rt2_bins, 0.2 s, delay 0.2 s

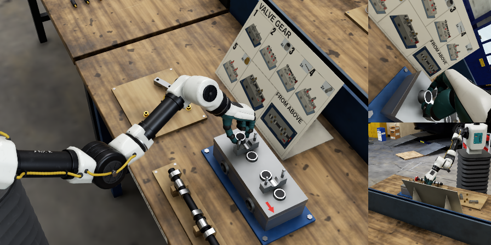R 570 -549 100, -18 -27 -95, 83 -56 0, 14, tips 15 27 124, 15 67 125, 7 45 62, -10 43 55, -22 42 51. Base. Camera -272 -834 1197, 56 31 -76, 49 -87 0

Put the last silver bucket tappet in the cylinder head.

0 128 129 126 128 128 128 255 128 128 128 128 128 128 128 128 128 128 128 128 128 128 128 128 128 128
